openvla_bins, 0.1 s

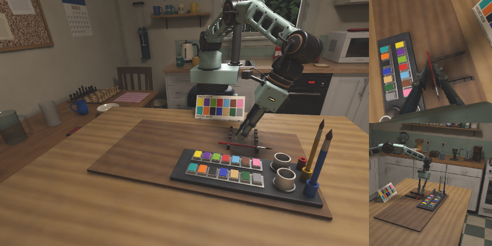R 182 35 603, -36 77 53, 29 -45 85, 21. Base. Camera 383, -4 -89 -45

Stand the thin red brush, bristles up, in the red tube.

128 132 131 128 128 128 39 128 128 128
